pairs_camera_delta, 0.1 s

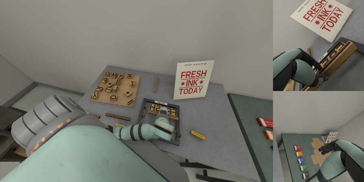R 474 -48 43, 2 62 78, 97 -21 14, 81, tips 13 -10 103, 18 89 104, 3 90 105. L 159 146 563, 9 42 90, -26 89 -38, 1, tips 15 -29 104, 15 -48 105, 6 -38 52. Base. Head 35 50. Camera 1473, -2 -62 -78

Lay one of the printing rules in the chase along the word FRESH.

R: position x=+0 y=+0 z=+0 rotation rx=+0.0 ry=+0.0 rz=+0.0 | L: position x=-1 y=+4 z=+6 rotation rx=-3.5 ry=-1.1 rz=+0.3 grip=-1 thumb thumb_x=+2 thumb_y=-16 thumb_z=-6 index index_x=+1 index_y=+14 index_z=-6 middle middle_x=+0 middle_y=+0 middle_z=+1 | base forward=+0 left=+0 turn_left=+0.0 | head pan=-0.1 tilt=-0.1
